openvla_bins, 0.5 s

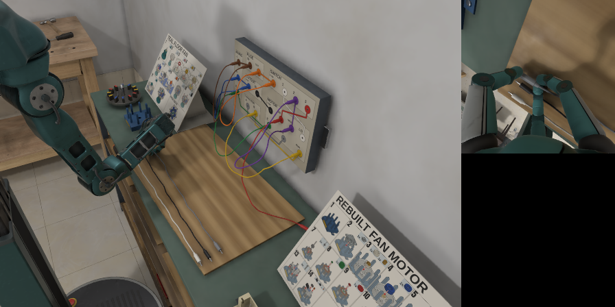R -303 -12 1407, -18 58 80, 51 75 -42, 18, tips 0 -39 152, 5 3 154, -7 4 153. Base. Camera 1766, 2 -77 -63

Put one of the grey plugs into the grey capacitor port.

127 124 126 187 104 159 22 128 135 126 121 124 123 135 124 124 128 128 128
